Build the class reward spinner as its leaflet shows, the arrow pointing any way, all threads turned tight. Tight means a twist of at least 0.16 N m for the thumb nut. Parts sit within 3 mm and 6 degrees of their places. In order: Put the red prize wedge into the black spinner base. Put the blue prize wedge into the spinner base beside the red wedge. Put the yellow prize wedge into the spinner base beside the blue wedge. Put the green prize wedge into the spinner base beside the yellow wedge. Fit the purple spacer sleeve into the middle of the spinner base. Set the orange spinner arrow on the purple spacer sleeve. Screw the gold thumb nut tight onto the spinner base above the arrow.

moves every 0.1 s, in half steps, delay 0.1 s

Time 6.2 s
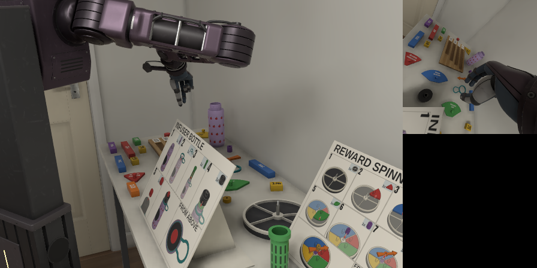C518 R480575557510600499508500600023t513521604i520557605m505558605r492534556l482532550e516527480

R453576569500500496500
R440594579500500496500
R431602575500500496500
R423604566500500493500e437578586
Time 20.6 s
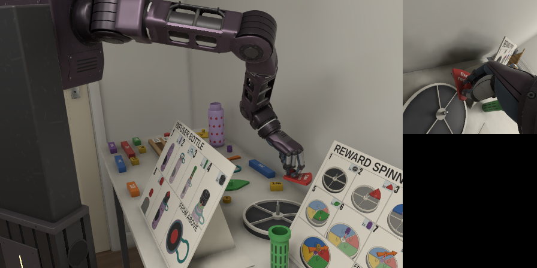C518 R555613495506600497575494434005t513530604i520549605m505547604r491536549l482535544e526521467

hold
R500502500r500500499
R498512501e500514500
R496528502e500530500
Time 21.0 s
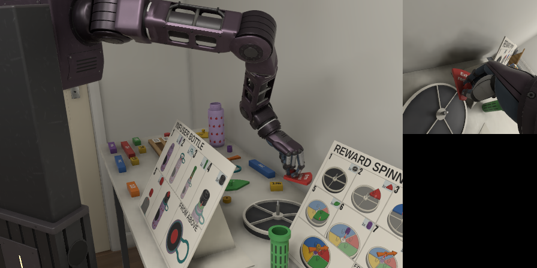C518 R555613495506600497575494434005t513530604i520549605m505547605r491536548l482535544e526521467

R496544500t501506498e500546500
R498554501e500552504
R500556500e500552504
R498550501e499548503
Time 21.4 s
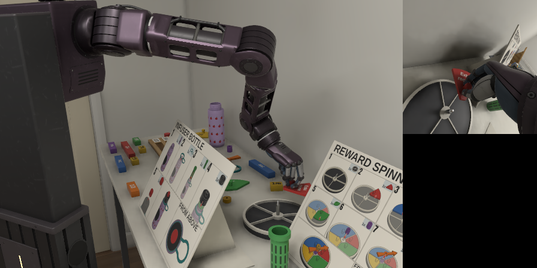C518 R555622495506600497575494434005t513530604i520549605m505547605r491536548l482535544e526528468

R498540501e500542500
R498536501t501507498i499494498e501540497
R498532501l500500499e501540493
R497520499m500498499e499528489
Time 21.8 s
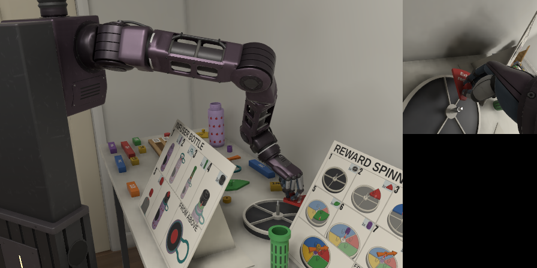C518 R555631495506600497575494434005t513530604i520549605m505547605r491536548l482535544e526537468

Re499512494
hold
hold
hold
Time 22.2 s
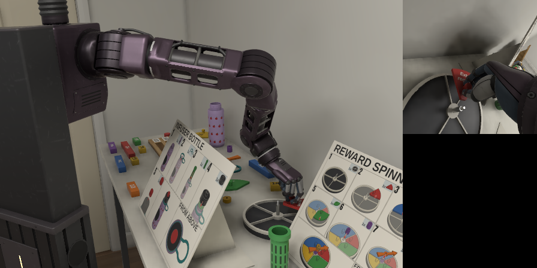C518 R555632495506600497575494434005t513530604i520549605m505546604r491536548l482535543e526541467

R499500498502502499500
R500504496505504497500
R502518495507504496500
R502532495507504496500
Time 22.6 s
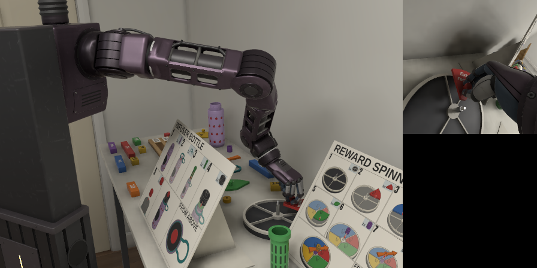C518 R555633495507600499574495433005t513530604i520549605m505546604r491536548l482535543e526541467

R501536497
R498532501
R498520501
hold
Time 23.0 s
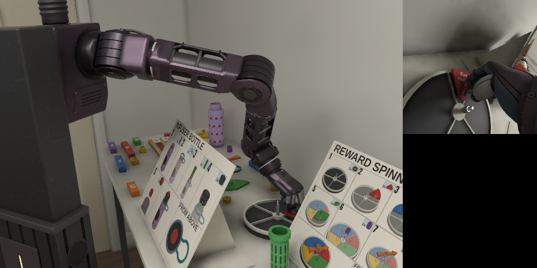C518 R555640494508600501573495432005t513530604i520549605m505546604r491536548l482535543e526544469

hold
hold
R497498499501504502500
R496496497503510505500
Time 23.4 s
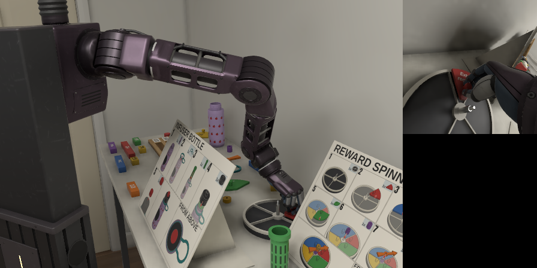C518 R555640494507600501573495432005t513530604i520549605m505546604r491536548l482535543e526545470

R498498496504510504500
R498502496
R496506500500502500500
R492504502
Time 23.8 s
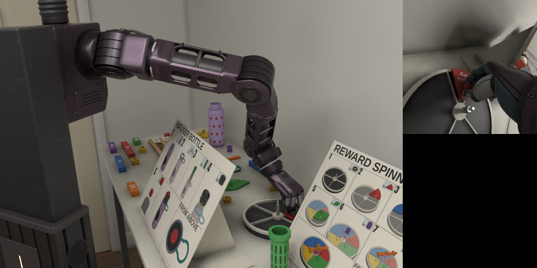C518 R555641494505600503569499428005t513530604i520549605m505546604r491536548l482535543e526544469

R493502504
R494504501501500502500
R498506501504500507500
R502506499504500512500
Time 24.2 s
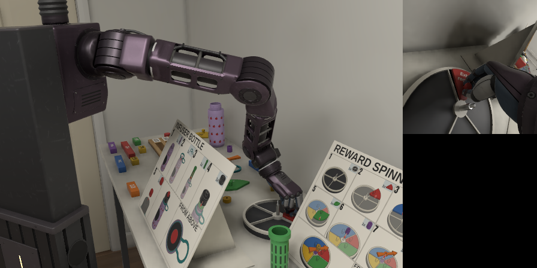C518 R554642494504600503569499428005t513530604i520549605m505546604r491536548l482535543e526545470

R504506498504500512500t502508498i498492498m500499500
R502506499504500507500t502510497i498492497r500501499
R498500501499500498500t502512496m500499500
R496500502497500495500t502512496
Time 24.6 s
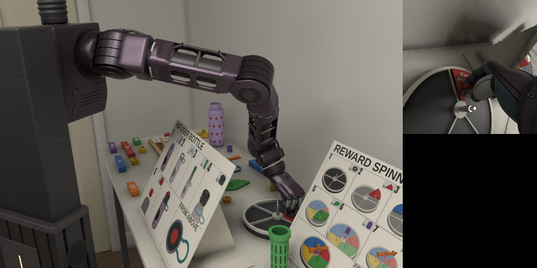C518 R555642494498600505569505428004t513529605i520548605m505545604r491536547l482535543e526544469

hold
hold
hold
hold
R496498500501500497500
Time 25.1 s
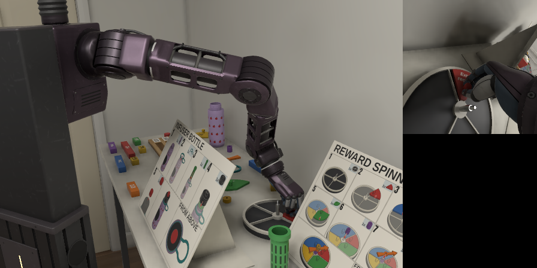C518 R554642494501600504569502428004t513530604i520549605m505546604r491536547l482535543e526545469

R496494500500498496500
R497492499503492487500t502509497m500500501
R500494500508484480500t502507498i498494498
R500496500507486483500
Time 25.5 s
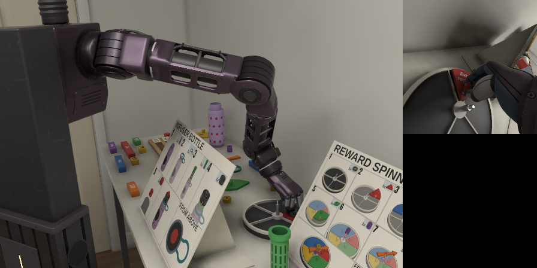C518 R554641494506600505572499430004t513530604i520549605m505546605r491536547l482535543e526544468

Ri499494498
Rt501506498i499495498r500500501
Rt501505499m500501500r500499501l500500501
hold
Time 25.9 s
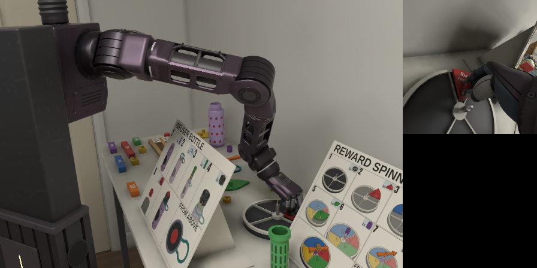C518 R555641494511599508575497434005t513530604i520549605m505546605r492536547l482535543e525544467

R498500501496500502500i499494498r500499501
R499500503488498504500t501506498
R500502504487496504500
R501502502
